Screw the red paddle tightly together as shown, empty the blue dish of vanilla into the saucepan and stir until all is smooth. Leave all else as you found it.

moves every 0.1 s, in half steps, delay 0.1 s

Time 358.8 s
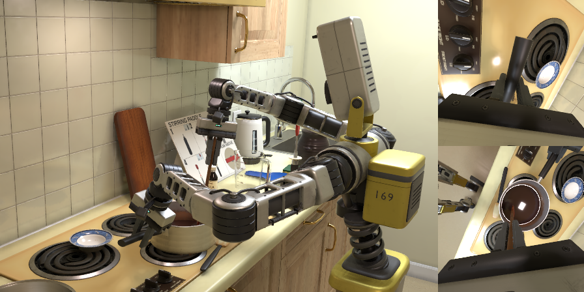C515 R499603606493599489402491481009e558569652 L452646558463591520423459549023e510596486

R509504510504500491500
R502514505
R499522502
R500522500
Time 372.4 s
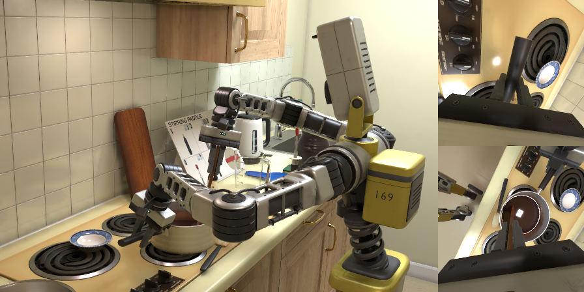C515 R500609597484597479404480481009e559574657 L452646558463591520423459549023e510596486

hold
hold
hold
hold
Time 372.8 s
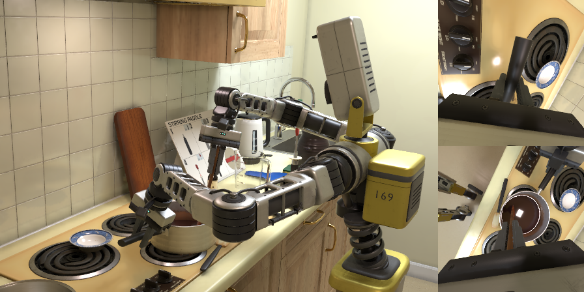C515 R500609597484597479404480481009e559574657 L452646558463591520423459549023e510596486

hold
hold
hold
hold
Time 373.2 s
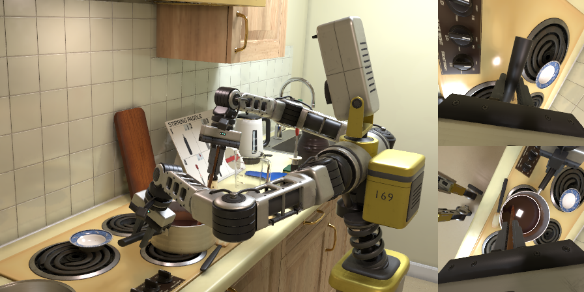C515 R500609597484597479404480481009e559574657 L452646558463591520423459549023e510596486

hold
hold
hold
hold
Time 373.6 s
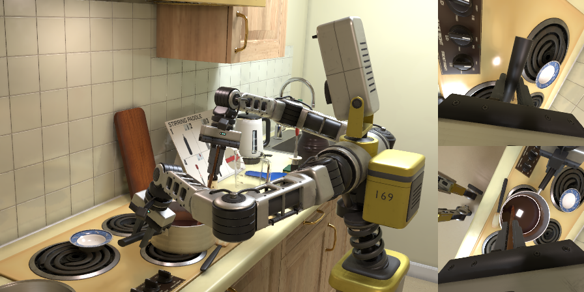C515 R500609597484597479404480481009e559574657 L452646558463591520423459549023e510596486

hold
hold
hold
hold
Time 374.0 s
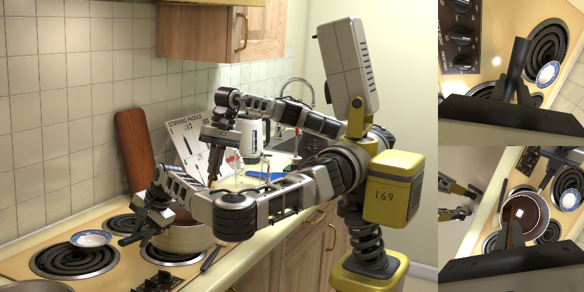C515 R500609597484597479404480481009e559574657 L452646558463591520423459549023e510596486

hold
hold
hold
hold
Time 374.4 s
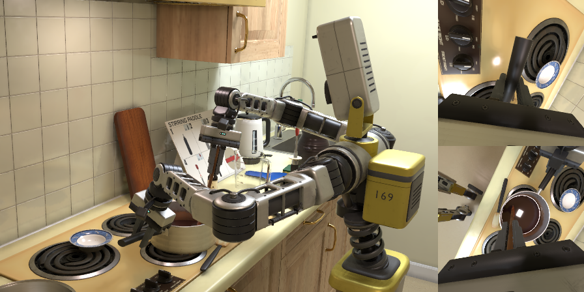C515 R500609597484597479404480481009e559574657 L452646558463591520423459549023e510596486

hold
hold
hold
hold
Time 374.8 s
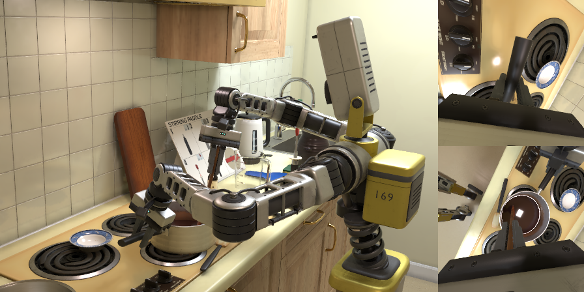C515 R500609597484597479404480481009e559574657 L452646558463591520423459549023e510596486

hold
hold
hold
R484500485497500503500
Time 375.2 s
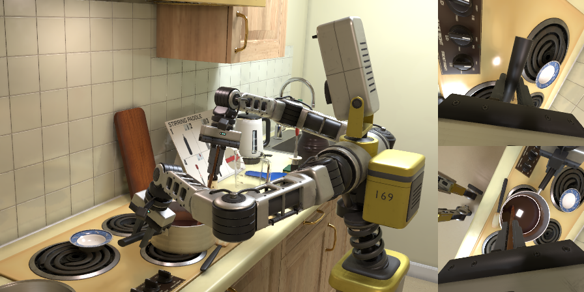C515 R500609597484597479404480481009e559574657 L452646558463591520423459549023e510596486

R470502473495500507500
R456504476496500509500
R446504490498500510500
R444504506501500509500
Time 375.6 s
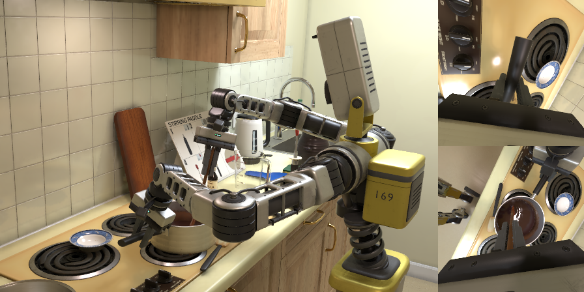C515 R492609593479595477405475481009e556575651 L452646558463591520423459549023e510596486

R448506523505502510500
R461504539507502509500
R477502549509502505500
R495498556508504501500
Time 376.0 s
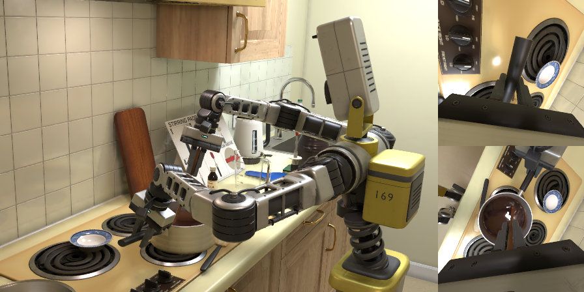C515 R483610599474594481406470481009e556575649 L452646558463591520423459549023e510596486

R515498555510504497500
R531496547508502495500
R542496536507502492500
R548496525504500491500
